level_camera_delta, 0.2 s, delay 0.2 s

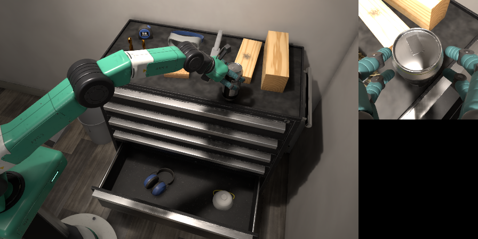R 186 701 765, 65 66 38, 50 0 -87, 74, tips 18 -44 147, 18 45 146, -18 46 147, -18 -46 147. Camera 1552, -1 78 62, 100 1 0

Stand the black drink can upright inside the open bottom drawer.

R502505502500500500488t500504500i500492500m500492500r500508500
